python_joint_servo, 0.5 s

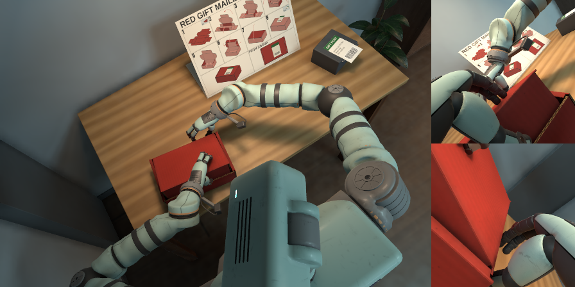R joints 66 43 -65 79 -76 44 112, 554 -37 836, 6 31 -95, 18 93 31, 35, tips 13 15 105, 18 64 105, 4 63 105. L joints 53 50 -66 134 25 -65 91, 413 4 891, 23 -39 -89, -77 49 -41, 57, tips 15 -5 105, 18 -75 105, 3 -75 105. Torso joints 218. Base. Camera 53 77 1811, 41 -13 -90, -53 -84 -12
right.servo_j([1.158, 0.756, -1.135, 1.376, -1.322, 0.775, 1.950])
right.gripper.move(0.035)
right.move_thumb(0.013, 0.015, 0.105)
right.move_index(0.018, 0.064, 0.105)
right.move_middle(0.004, 0.063, 0.105)
left.servo_j([0.921, 0.864, -1.147, 2.339, 0.440, -1.140, 1.588])
left.gripper.move(0.057)
left.move_thumb(0.015, -0.005, 0.105)
left.move_index(0.018, -0.075, 0.105)
left.move_middle(0.003, -0.075, 0.105)
torso.move(0.218)
base.move(0.000, 0.000, 0.000)

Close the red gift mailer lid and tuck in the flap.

right.servo_j([1.177, 0.763, -1.129, 1.364, -1.313, 0.799, 1.941])
right.move_thumb(0.013, 0.016, 0.104)
right.move_index(0.018, 0.063, 0.105)
left.servo_j([1.195, 0.799, -1.220, 2.304, 1.150, -1.639, 1.667])
left.gripper.move(0.076)
left.move_thumb(0.013, 0.004, 0.105)
left.move_index(0.018, -0.084, 0.105)
left.move_middle(0.004, -0.086, 0.105)
